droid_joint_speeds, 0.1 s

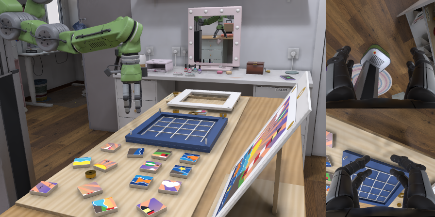R joints 18 29 35 36 137 124 24, 606 -368 92, 1 -1 -100, -9 100 -1, 44, tips 18 -30 147, 18 30 147, -18 30 147, -18 -30 147. L joints 12 -23 69 64 125 142 -118, 450 278 86, 0 -1 -100, 64 -77 1, 126, tips 18 74 147, 18 -74 147, -18 -74 147, -18 74 147. Torso joints 787. Base. Camera 799 -1410 400, -8 95 -29, 100 8 -3

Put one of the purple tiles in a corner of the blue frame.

[0.00, -0.04, 0.04, 0.02, -0.02, 0.03, -0.02, 0.65, 0.000, 0.000, 0.000, 0.000, 0.000, 0.000, 0.000, 0.000, 0.000, 0.000, 0.000, 0.000, 0.01, -0.03, 0.02, 0.02, 0.00, 0.01, -0.01, 0.00, 0.000, 0.000, 0.000, 0.000, 0.000, 0.000, 0.000, 0.000, 0.000, 0.000, 0.000, 0.000, 0.000, 0.133, -0.082, -0.13]
